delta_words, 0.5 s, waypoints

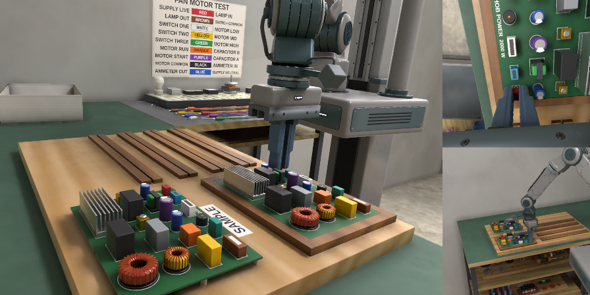R 104 164 534, -1 100 1, -82 0 -57, 7. Camera 216, 2 26 96, 100 -6 0

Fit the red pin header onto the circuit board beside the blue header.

R down 12 cw 1 close 7
